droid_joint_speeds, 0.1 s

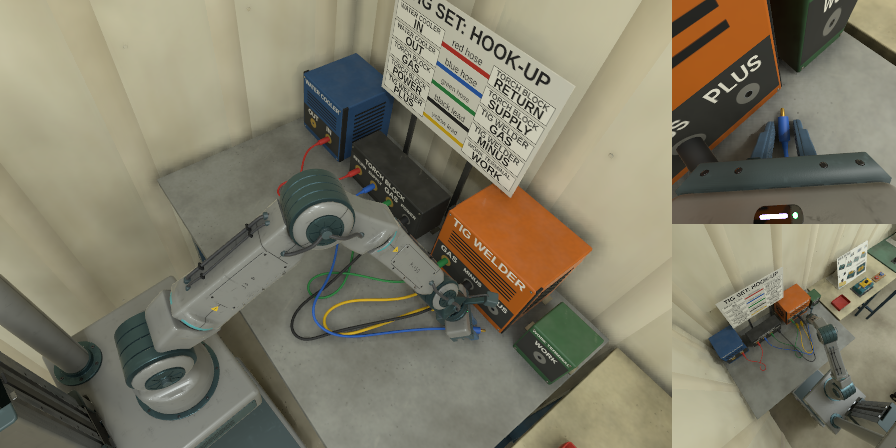R joints 13 46 -17 100 -15 3 -142, 628 -319 876, 41 -40 -82, -71 -71 0, 26. Torso joints 529. Base. Camera 80 -389 1852, 41 41 -81, 75 -66 5

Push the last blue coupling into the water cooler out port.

[0.04, 0.01, 0.05, -0.04, -0.01, 0.06, -0.01, 1.00, 0.000, 0.000, 0.000, 0.00]
